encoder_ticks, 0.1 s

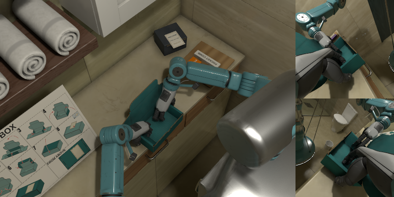R joints 44 23 -42 83 68 -84 -59, 463 -112 880, 1 -9 -100, -9 99 -10, 50, tips 16 13 124, 21 74 125, 4 82 125. L joints 43 23 -47 91 68 -72 -43, 446 46 891, 0 -3 -100, -7 100 -3, 35, tips 15 -28 125, 21 -77 126, 4 -79 125. Torso joints 362. Base. Camera 30 366 2010, 40 -35 -84, -71 -71 -4
2550,2308,1572,2994,2823,1090,1374,50,16,13,124,21,74,125,4,82,125,2534,2305,1508,3082,2820,1225,1561,35,15,-28,125,21,-77,126,4,-79,125,362,0,0,2048

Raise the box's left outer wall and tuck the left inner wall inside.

2549,2308,1562,2985,2809,1090,1371,48,16,13,124,21,71,125,4,81,126,2534,2307,1509,3080,2822,1224,1557,31,15,-32,125,21,-76,126,4,-78,125,361,0,0,2048
